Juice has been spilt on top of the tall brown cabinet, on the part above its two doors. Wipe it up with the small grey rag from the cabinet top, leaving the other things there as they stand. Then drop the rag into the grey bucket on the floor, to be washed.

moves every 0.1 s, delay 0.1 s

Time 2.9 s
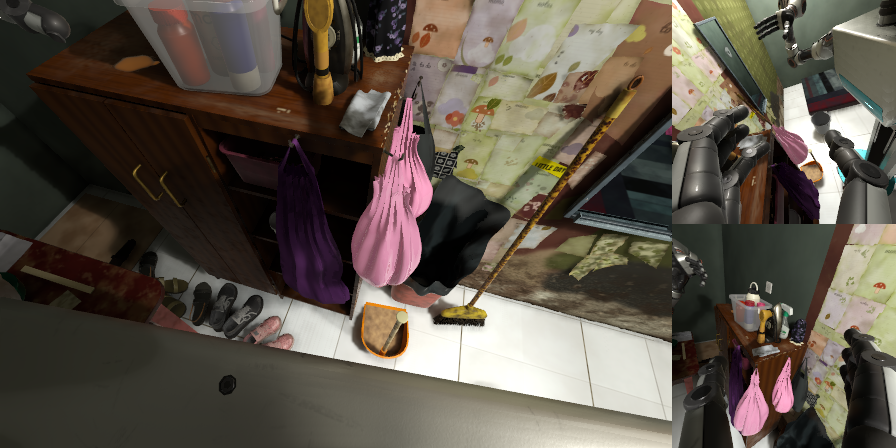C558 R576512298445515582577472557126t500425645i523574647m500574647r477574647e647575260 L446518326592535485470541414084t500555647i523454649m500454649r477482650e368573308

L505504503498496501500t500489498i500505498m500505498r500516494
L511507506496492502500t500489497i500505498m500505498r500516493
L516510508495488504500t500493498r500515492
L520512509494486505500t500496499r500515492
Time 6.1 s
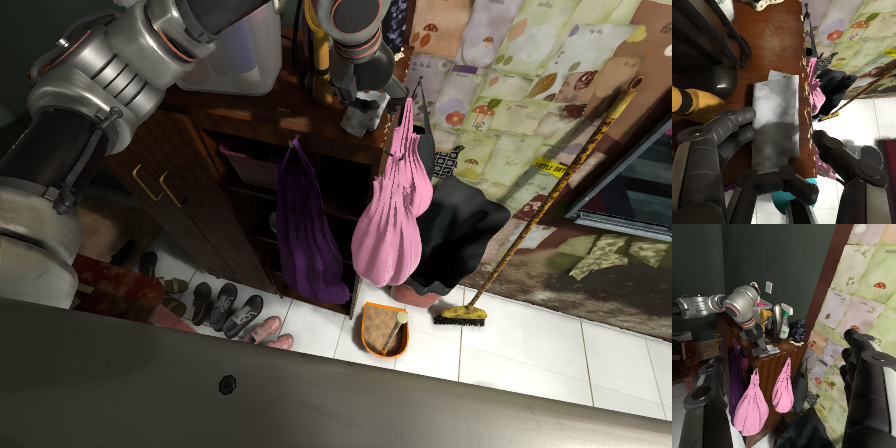C558 R576512298445515582577472557126t500425645i523574647m500574647r477574647e647575260 L514575364520587545591500459063t500541645i523461646m500461646r477522598e424553341

hold
hold
L499501502
L499502504
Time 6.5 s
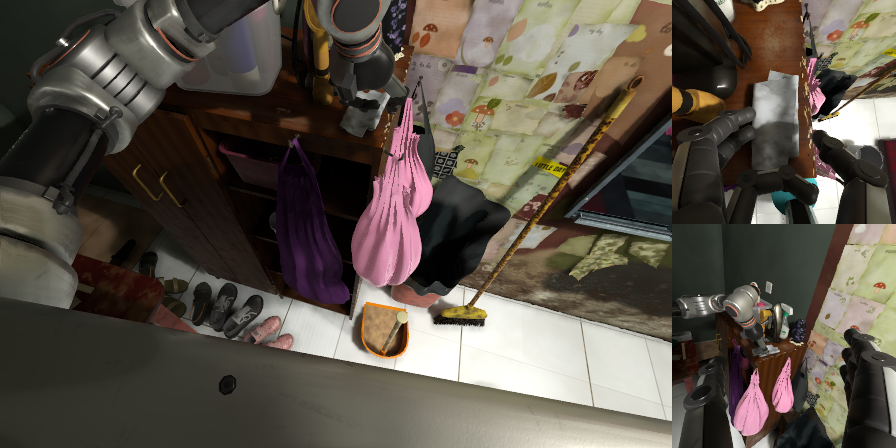C558 R576512298445515582577472557126t500425645i523574647m500574647r477574647e647575260 L514575364520587545591500459063t500541645i523461646m500461646r477522598e424553341

L500503505500501500500
L500503504
L500503504
L500502505500501500500
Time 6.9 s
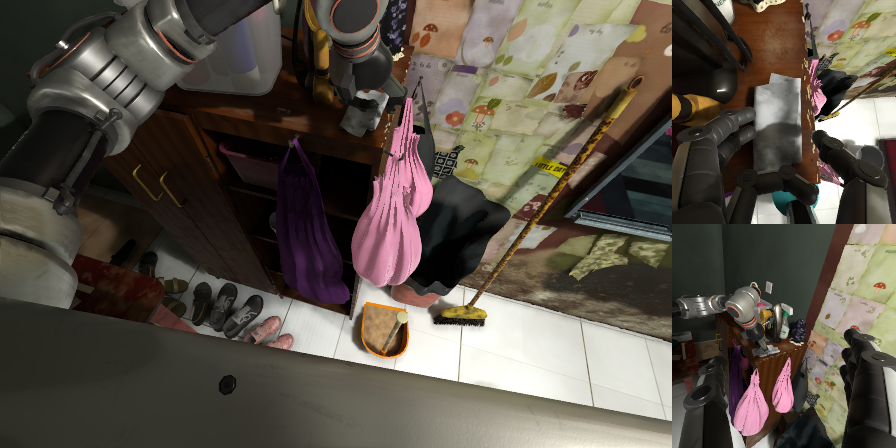C558 R576512298445515582577472557126t500425645i523574647m500574647r477574647e647575260 L514577366521587545591500458063t500541645i523461646m500461646r477522598e423554341

L500502505
L500503504
L500503504500501500500
L500504504
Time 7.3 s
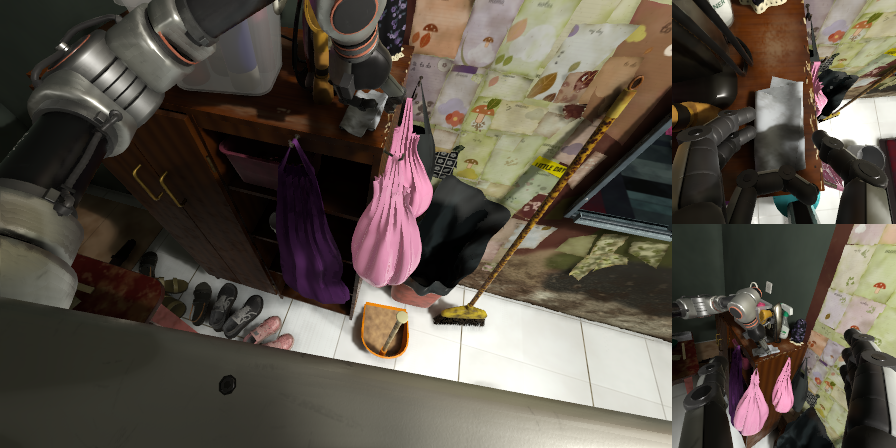C558 R576512298445515582577472557126t500425645i523574647m500574647r477574647e647575260 L514578368521587545590500457063t500541645i523461646m500461646r477522598e423555341

L499504503
L499504502
L500505501
L500505501
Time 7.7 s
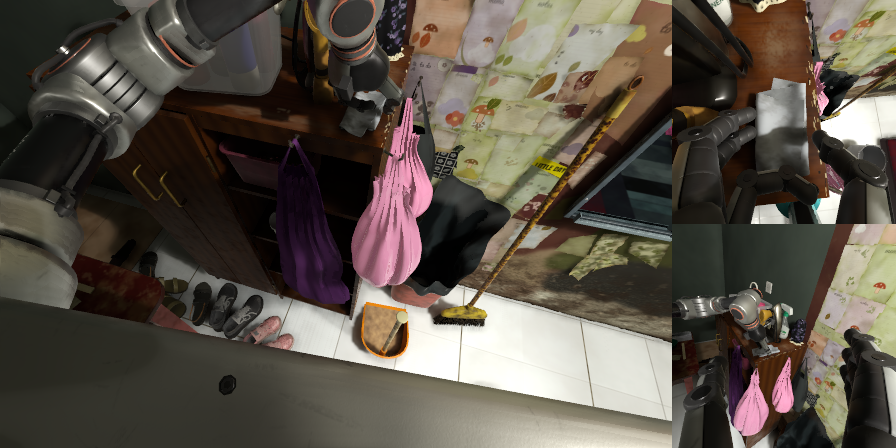C558 R576512298445515582577472557126t500425645i523574647m500574647r477574647e647575260 L514580369521587545590500457063t500541645i523461646m500461646r477522598e422556341

L500505501
L500505501
L500505500
L500505500
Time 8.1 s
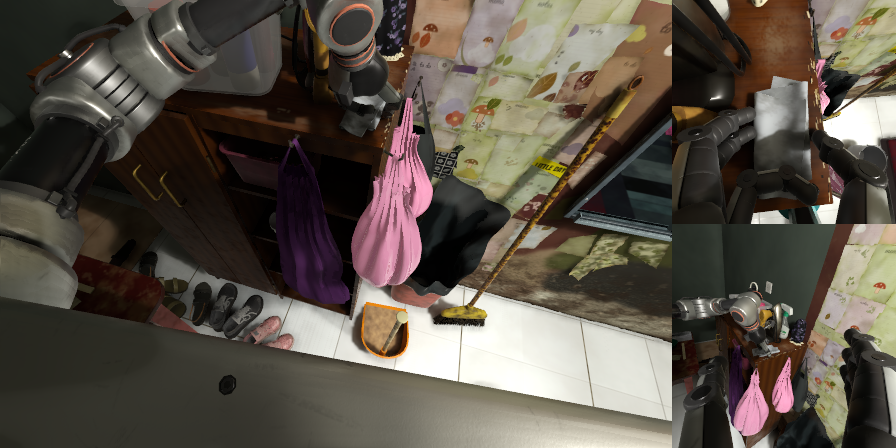C558 R576512298445515582577472557126t500425645i523574647m500574647r477574647e647575260 L514582369522587545590500457063t500541645i523461646m500461646r477522598e422557340

L500506500
L500500500
Lt500499500m500501501
hold
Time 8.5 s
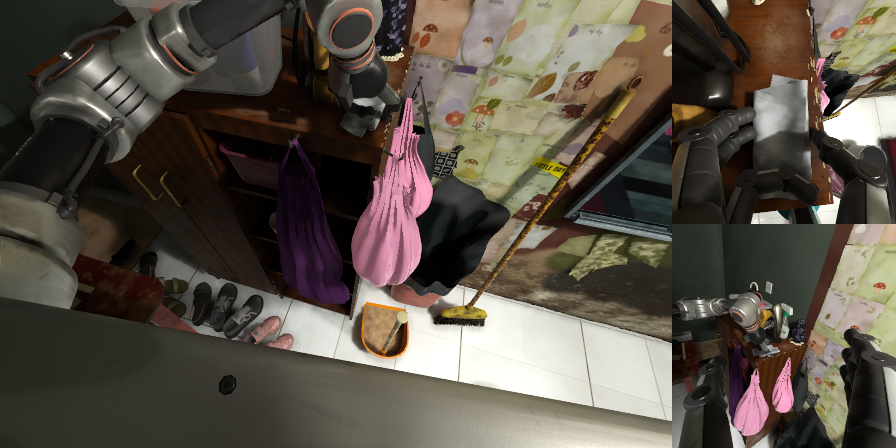C558 R576512298445515582577472557126t500425645i523574647m500574647r477574647e647575260 L514582369522587545590500457063t500541645i523461646m500460647r477522598e422557340

hold
hold
hold
Lt500486500i500512500m500500499r500497508
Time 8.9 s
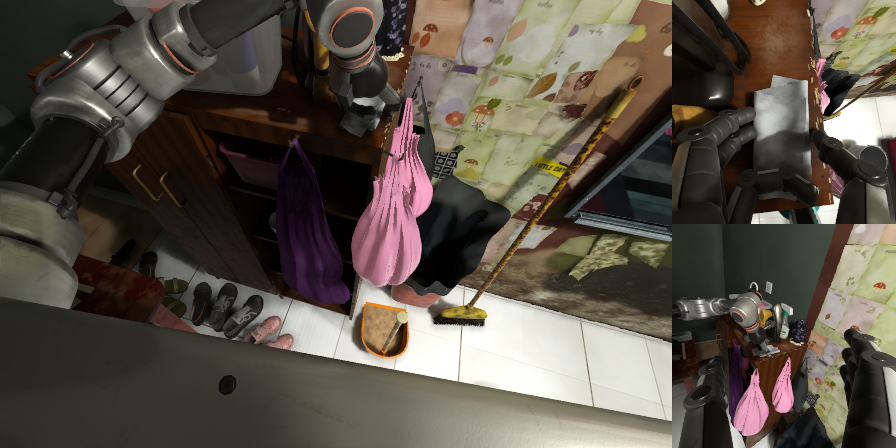C558 R576512298445515582577472557126t500425645i523574647m500574647r477574647e647575260 L514582369521587545590500457062t500541645i523461646m500461647r477522598e422557341

Lt500482501i500510501r500496510
Lt500476496i500516497m500510499r500496509
Lt500501499i500516496m500508502r500497507
Lt500506499i500516495m500516497r500498506
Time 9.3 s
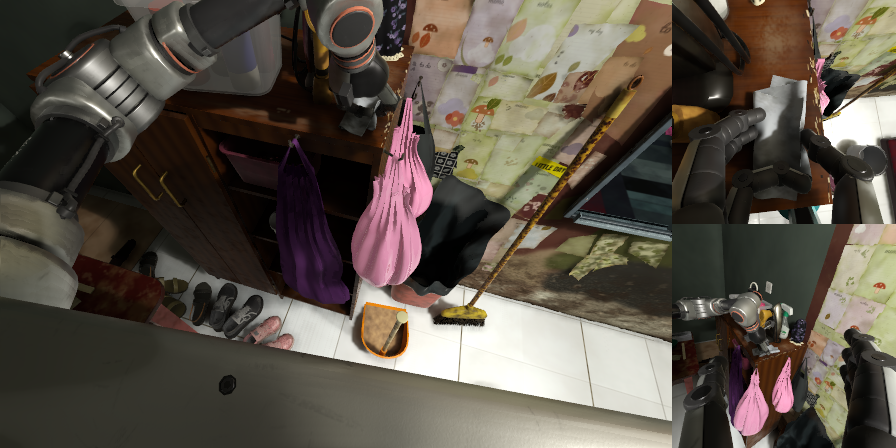C558 R576512298445515582577472557126t500425645i523574647m500574647r477574647e647575260 L514582369522587545590500457039t500523644i523477645m500467647r477518608e422557341

Lt500491501i500514496m500505499r500499506
Lt500480497i500512497m500501500r500499506
Lt500503500i500511497m500507502r500499505
Lt500507500i500511497m500515496r500499505
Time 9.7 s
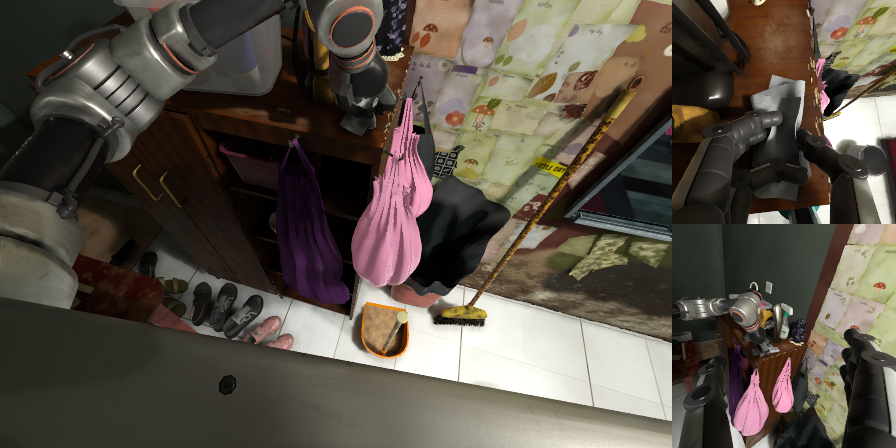C558 R576512298445515582577472557126t500425645i523574647m500574647r477574647e647575260 L514582369522587545590500457027t500517644i523492641m500473647r477516615e422557340

Lt500491500i500511496m500505499r500499505
Lt500489498i500510496m500504500r500499505
Lt500501500m500512497r500499505
Lt500491500m500515495r500499505
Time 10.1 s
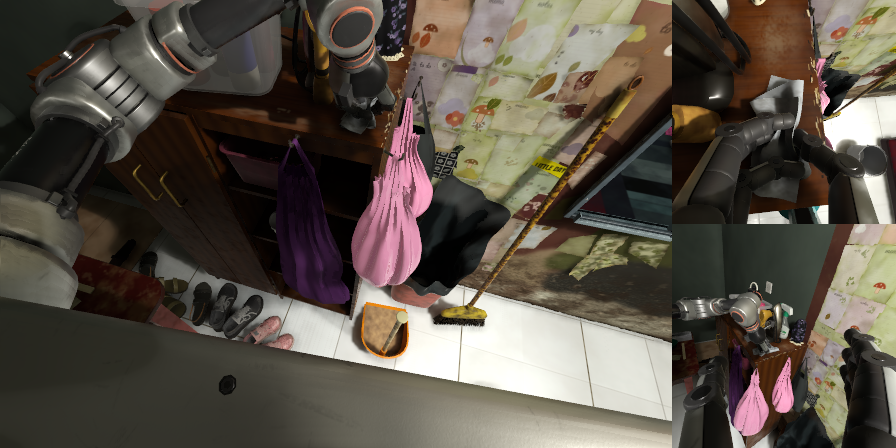C558 R576512298445515582577472557126t500425645i523574647m500574647r477574647e647575260 L514582369522587545590500457015t500516644i523504636m500483645r477515621e422557340

L499496499500501500500t500481493m500515493
L497485495t500478492m500513494
L493474490500502500500m500512495
L485466483500505500500t500486492m500512495
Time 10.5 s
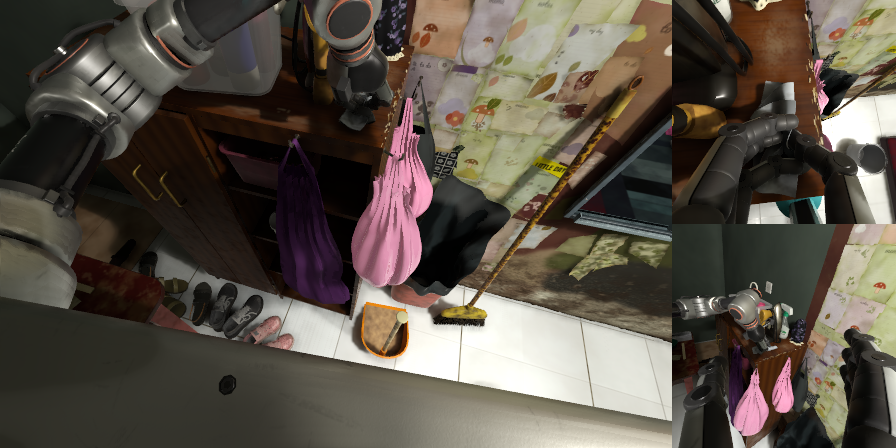C558 R576512298445515582577472557126t500425645i523574647m500574647r477574647e647575260 L512576367522587544589500455001t500509643i523505636m500490642r477514625e421554340

L475465477500508500500
L466470474500511499500m500513495
L460477474501514499500
L455482476500514500500
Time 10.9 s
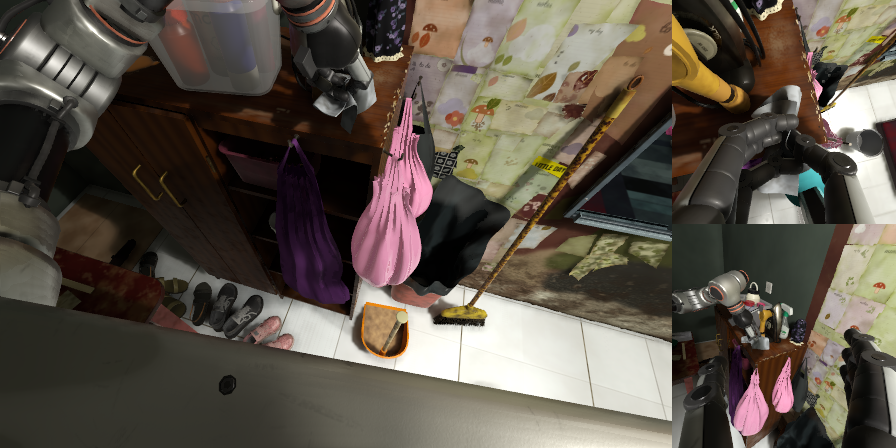C558 R576512298445515582577472557126t500425645i523574647m500574647r477574647e647575260 L499563356530586542581500441001t500508643i523505636m500490642r477514625e407549337

L451486479500511500500
L449489485499507500500
L448490490499504501500
L446491495
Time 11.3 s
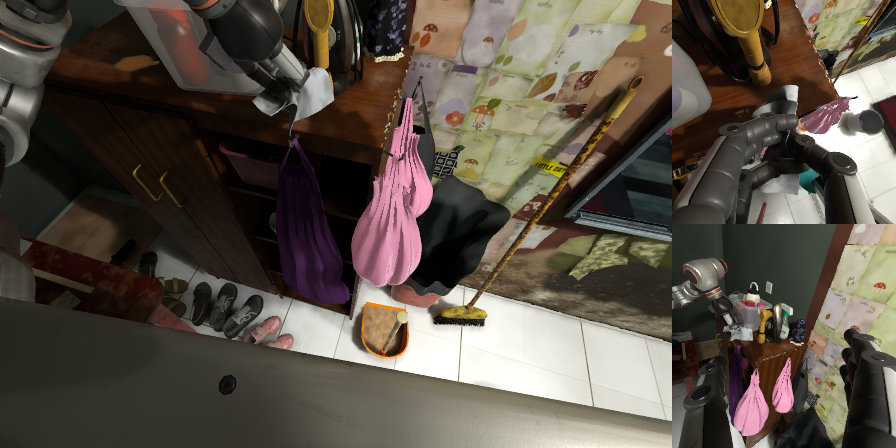C558 R576512298445515582577472557126t500425645i523574647m500574647r477574647e647575260 L477557349535586538574500432001t500508643i523505636m500490642r477514625e386550327

L446492499499499501500
L446493502498496501500
L446493504498495501500
L447493506499494501500
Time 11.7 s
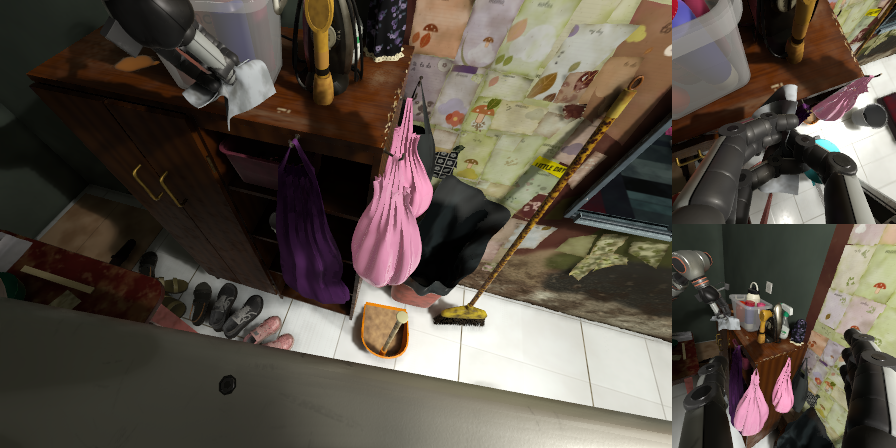C558 R576512298445515582577472557126t500425645i523574647m500574647r477574647e647575260 L454554350533587538576499435001t500508643i523505636m500490642r477514625e368550312

L447493507499493501500
L447493507498493501500
L447494507499493502500
L448496509499493502500
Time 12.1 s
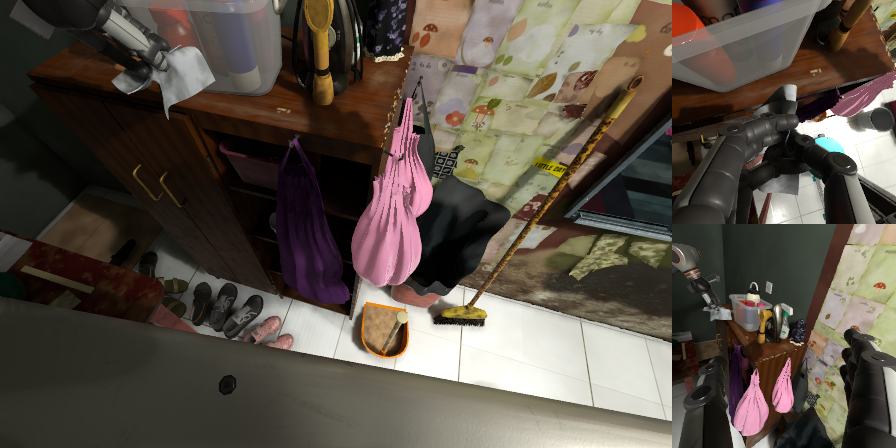C558 R576512298445515582577472557126t500425645i523574647m500574647r477574647e647575260 L430551353528588539582499443001t500508643i523505636m500490642r477514625e356549297

L448496511500493501500
L448498513501494500500
L448500515501494500500
L449502517502494500500
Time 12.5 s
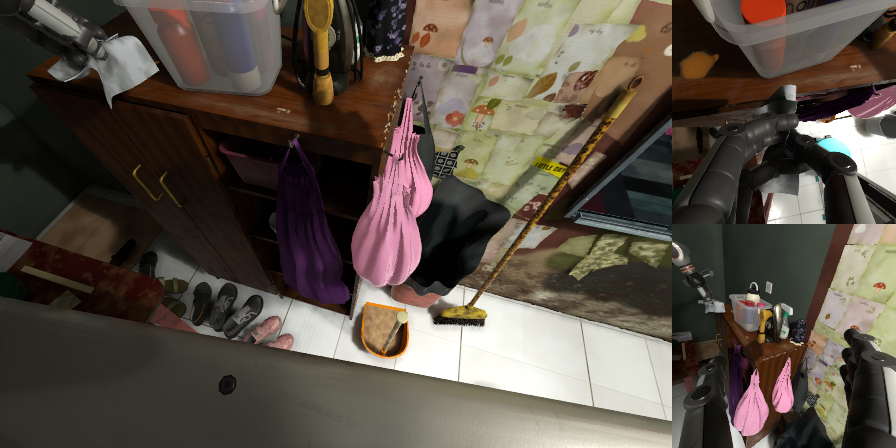C558 R576512298445515582577472557126t500425645i523574647m500574647r477574647e647575260 L407550359524588542587499451001t500508643i523505636m500490642r477514625e349547283

L451504520503494499500
L452507523503494499500
L454509524504495499500
L457510525504495499500
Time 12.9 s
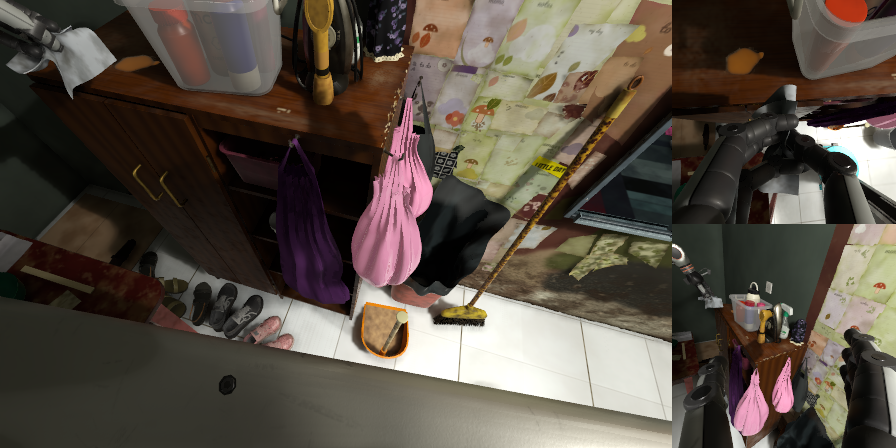C558 R576512298445515582577472557126t500425645i523574647m500574647r477574647e647575260 L386553368522585547591500459001t500508643i523505636m500490642r477514625e346545275

L462510524504496499500
L471509521504497499500
L480506515504498499500
L491503508
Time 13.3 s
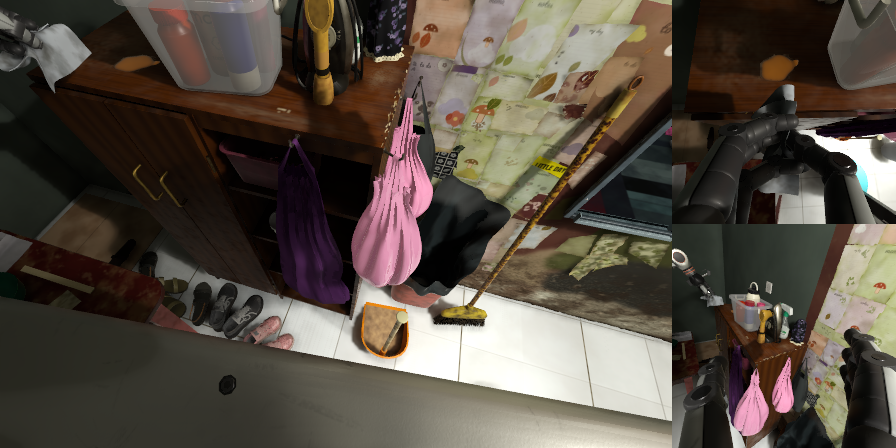C558 R576512298445515582577472557126t500425645i523574647m500574647r477574647e647575260 L372556377522582553593500463001t500508643i523505636m500490643r477514625e346546273

hold
L501500500
hold
L500500500500499500500
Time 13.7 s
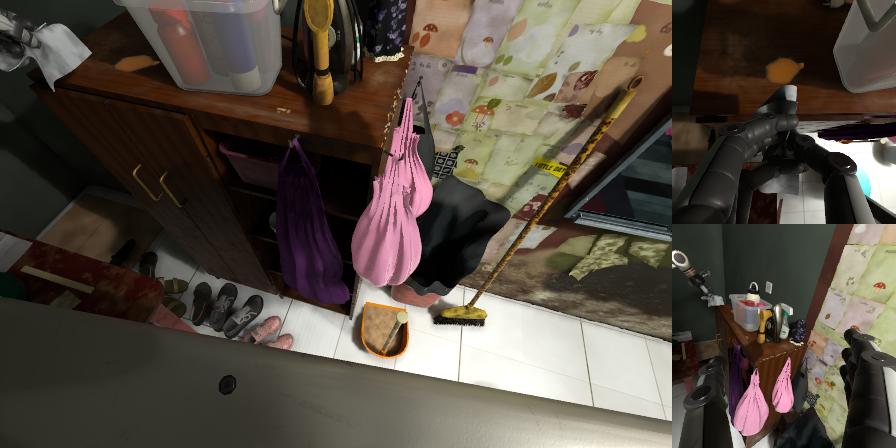C558 R576512298445515582577472557126t500425645i523574647m500574647r477574647e647575260 L371556377521582553593500463001t500508643i523505636m500490643r477514625e346546273

hold
hold
hold
L501500500
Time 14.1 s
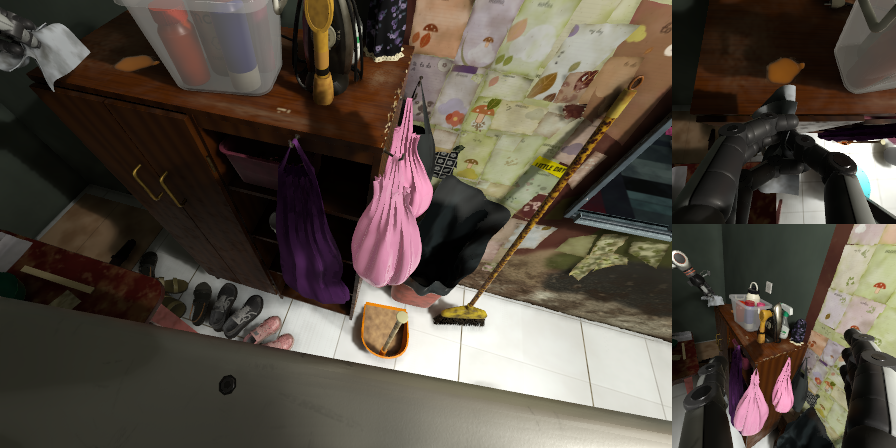C558 R576512298445515582577472557126t500425645i523574647m500574647r477574647e647575260 L371556377521582553593500464001t500508643i523505636m500490643r477514625e346546273

L502501501500501500500
L507504508499503500500
L514508516499504501500
L522513524498506501500
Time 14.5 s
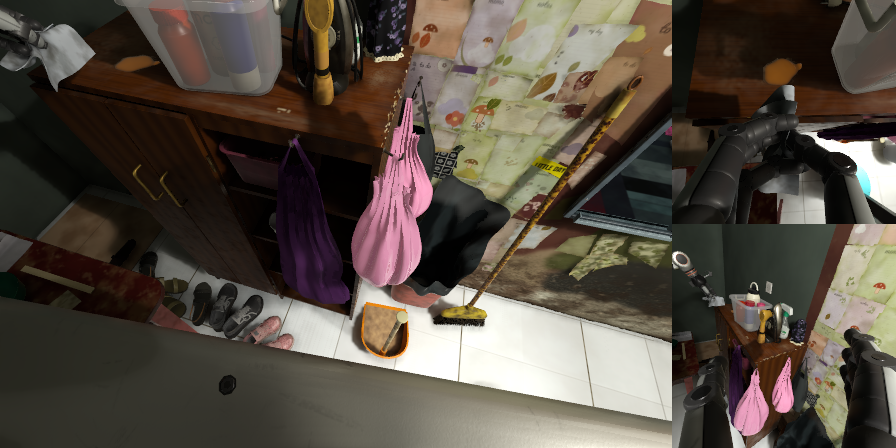C558 R576512298445515582577472557126t500425645i523574647m500574647r477574647e647575260 L375558381522582552592500460001t500508643i523505636m500490643r477514625e347548278

L527516529498508501500
L529517531498509502500e516510536
L529519531498508502500
L528523530498507501500
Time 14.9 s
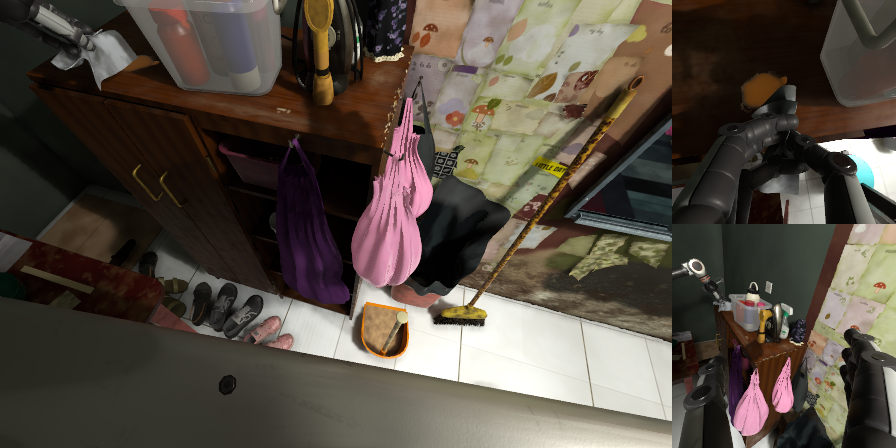C558 R576512298445515582577472557126t500425645i523574647m500574647r477574647e647575260 L387566394527585546586500449001t500508643i523505636m500490643r477514625e354552294

L525528527499506501500
L520530523499504501500
L514528518
L509523512500501500500
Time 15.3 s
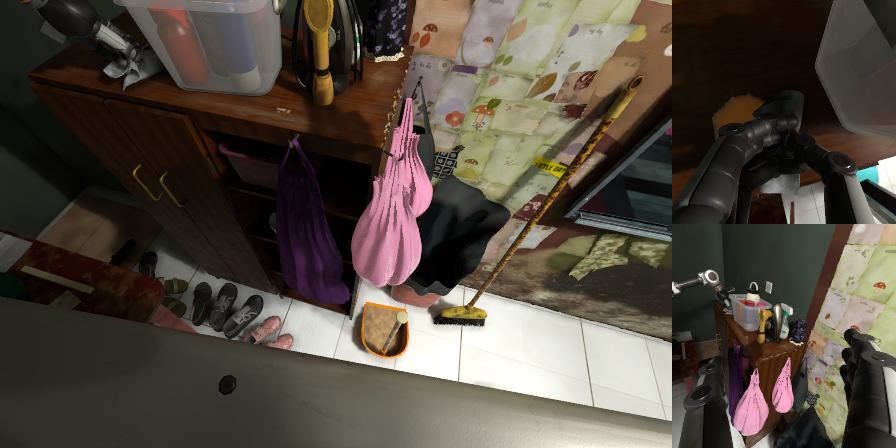C558 R576512298445515582577472557126t500425645i523574647m500574647r477574647e647575260 L396578404529586542583500444001t500508643i523505636m500490643r477514625e361557304

L504517506501500500500
L495508501501497500500
L487502498500494500500
L482501499500493500500t500486492
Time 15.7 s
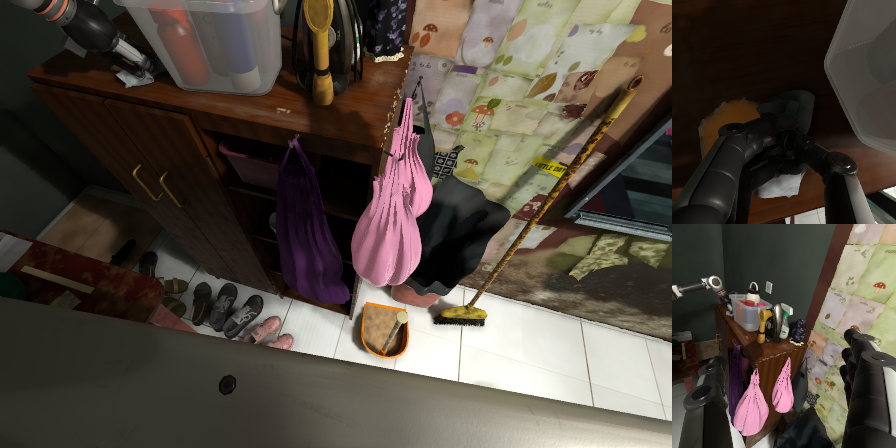C558 R576512298445515582577472557126t500425645i523574647m500574647r477574647e647575260 L394582405527586544585500447001t500508643i523505636m500490643r477515625e361559303

L481501501500492500500t500485492
L481501503500491500500
L480501505500491500500t500483491
L480501506500491500500t500482491
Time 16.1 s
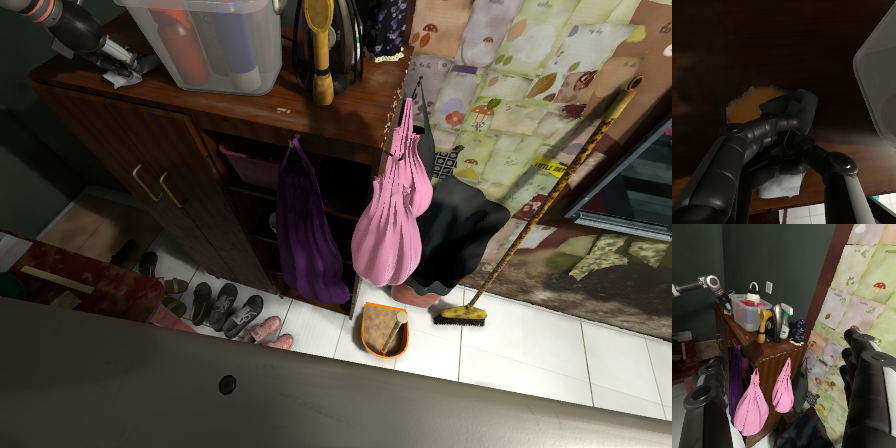C558 R576512298445515582577472557126t500425645i523574647m500574647r477574647e647575260 L386582406522586547591500458001t500508643i523505636m500489643r477515625e359558302

L480501508500491500500
L481501509500491501500t500482491
L483501510500491500500t500481490m500514494
L485501513500492500500
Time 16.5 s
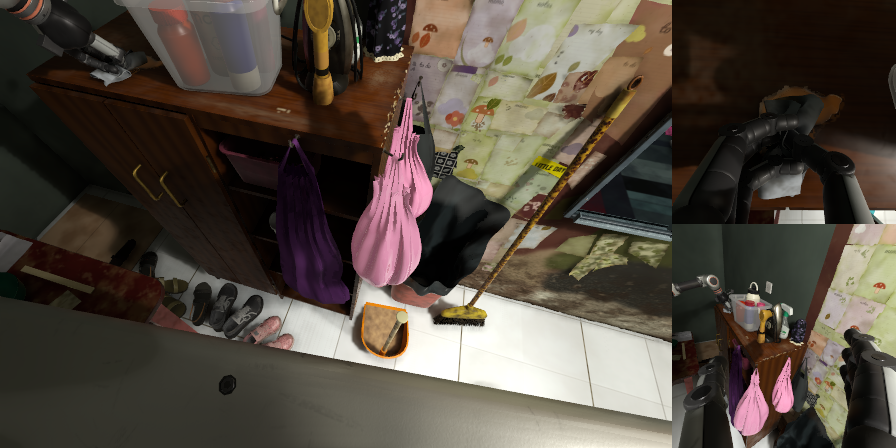C558 R576512298445515582577472557126t500425645i523574647m500574647r477574647e647575260 L378582410516586549595500470001t500506643i523505636m500488643r477515625e360557303

L488501517500493501500t500481490m500514494
L494502519500495501500m500514494
L499501520501497500500t500481490
L505501520m500514495
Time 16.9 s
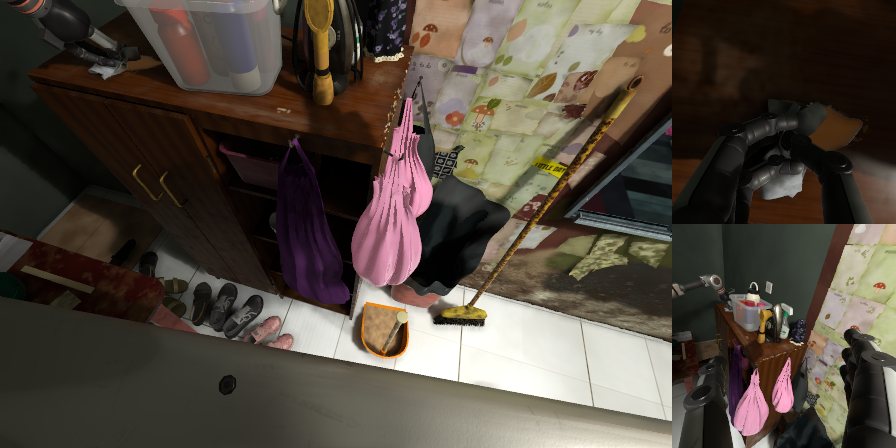C558 R576512298445515582577472557126t500425645i523574647m500574647r477574647e647575260 L375582417512586550597500478000t500504643i523505636m500486644r477515625e365557309

L509501519500501501500m500514495
L514501515500504501500m500514495
L518501510500506500500t500483490
L520501504500508500500m500514495
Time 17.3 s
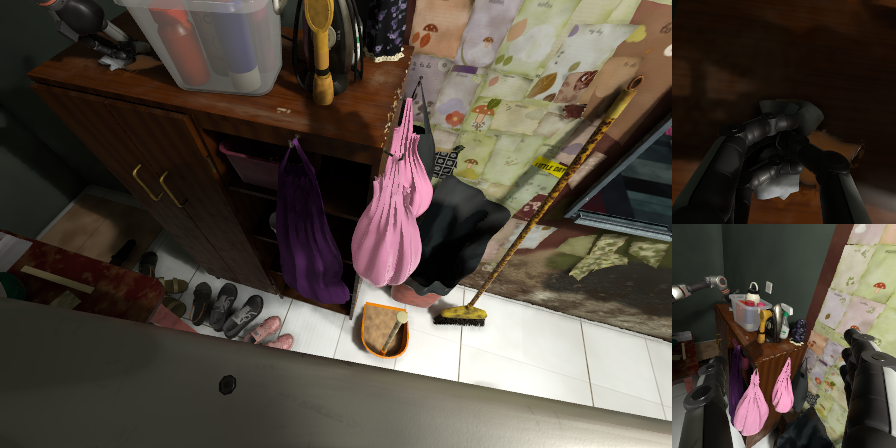C558 R576512298445515582577472557126t500425645i523574647m500574647r477574647e647575260 L381582423514586549596500473000t500501642i523505636m500483644r477515625e371556315

L521501500500509500500
L520501497500509500500m500514495
L520501496500509500500
L520501494500509500500
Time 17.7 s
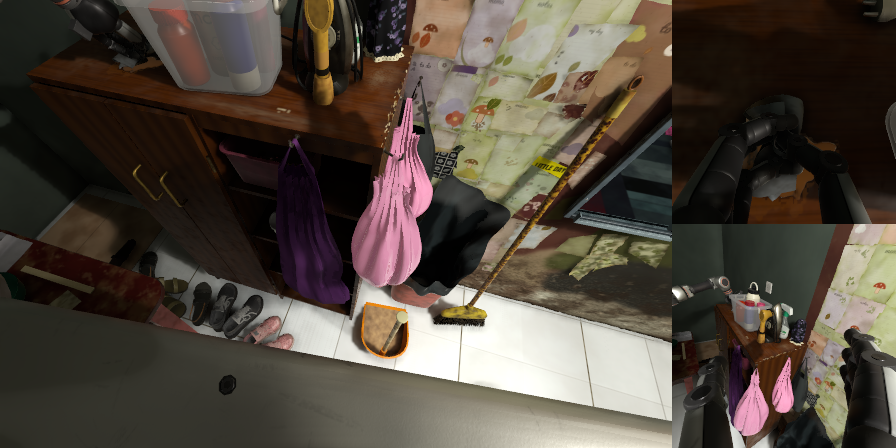C558 R576512298445515582577472557126t500425645i523574647m500574647r477574647e647575260 L389583423520586547592501460000t500499641i523505636m500481644r477515625e372557316

L520501493500510499500m500514495
L519500492500510499500
L518500490500509500500
L515501487500508500500m500514495
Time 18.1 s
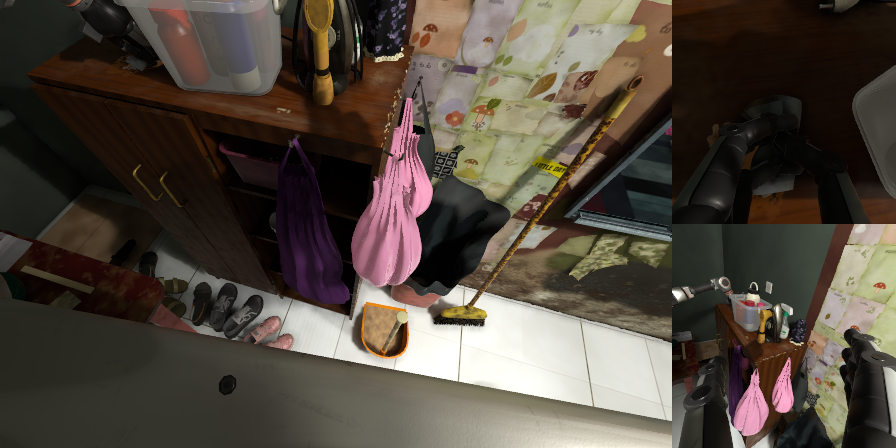C558 R576512298445515582577472557126t500425645i523574647m500574647r477574647e647575260 L398582419526586544585501448000t500498641i523505636m500480645r477515625e371558315

L511501483500507499500
L505500481500505499500
L498501480
L492501481499499500500
